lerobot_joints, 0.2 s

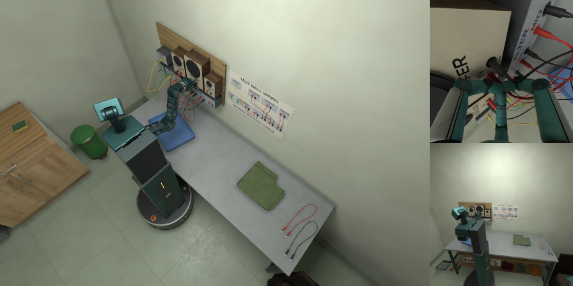R joints 89 59 104 4 -83 -151, 160 -621 409, 39 -63 -67, 31 78 -55, 0, tips 0 -5 134, 9 5 138, -9 5 138. Torso joints 555. Base. Camera -827 156 1620, 36 -37 -86, -73 -68 0
{"j1.pos": 88.5, "j2.pos": 59.2, "j3.pos": 104.1, "j4.pos": 4.4, "j5.pos": -82.8, "j6.pos": -150.9, "grip.pos": 0, "thumb_x.pos": 0.0, "thumb_y.pos": -5.1, "thumb_z.pos": 134.2, "index_x.pos": 8.6, "index_y.pos": 5.0, "index_z.pos": 138.1, "middle_x.pos": -8.7, "middle_y.pos": 5.0, "middle_z.pos": 138.1, "t1.pos": 555.5, "forward.pos": 0.0, "left.pos": 0.0, "turn_left.pos": 0.0}

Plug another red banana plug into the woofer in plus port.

{"j1.pos": 88.6, "j2.pos": 59.2, "j3.pos": 104.2, "j4.pos": 4.6, "j5.pos": -83.0, "j6.pos": -151.0, "grip.pos": 8, "thumb_x.pos": 0.0, "thumb_y.pos": 6.9, "thumb_z.pos": 124.2, "index_x.pos": -14.4, "index_y.pos": -8.1, "index_z.pos": 115.2, "middle_x.pos": 13.4, "middle_y.pos": -8.0, "middle_z.pos": 115.1, "t1.pos": 555.4, "forward.pos": 0.0, "left.pos": 0.0, "turn_left.pos": 0.0}
